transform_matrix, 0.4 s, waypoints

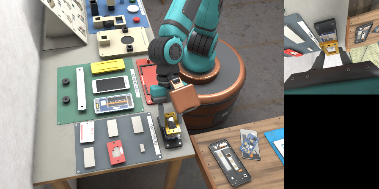R 704 -116 66, 56 20 -80, -35 94 -1, 45. Camera 1170 -135 772, -62 -10 -78, -17 99 0
matrix: -0.751 -0.353 0.558 0.704 -0.288 0.936 0.205 -0.116 -0.594 -0.007 -0.804 0.066; gripper: 0.045

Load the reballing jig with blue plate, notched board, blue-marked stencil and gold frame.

matrix: -0.751 -0.353 0.558 0.704 -0.287 0.936 0.206 -0.116 -0.595 -0.006 -0.804 0.060; gripper: 0.039
